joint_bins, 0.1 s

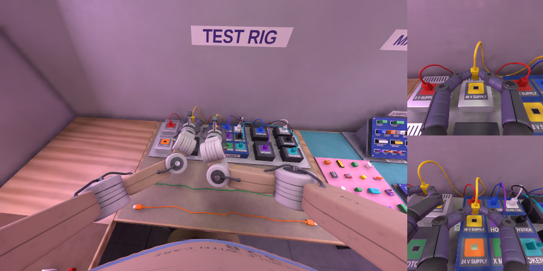R joints 47 -3 -86 74 70 -71 111, 555 -55 915, 88 -11 -45, -12 -99 2, 10, tips 0 -13 145, 0 13 146. L joints 40 0 -66 70 41 -44 118, 617 55 915, 95 -6 -32, -6 -100 -1, 10, tips 0 13 145, 0 -13 146. Torso joints 504. Base. Head 0 48. Camera 100 0 1372, 67 0 -75, 0 -100 0

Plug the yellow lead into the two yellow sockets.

130 128 127 129 130 126 127 0 128 128 128 128 128 128 129 128 129 130 128 126 126 0 128 128 128 128 128 128 123 128 128 128 128 128
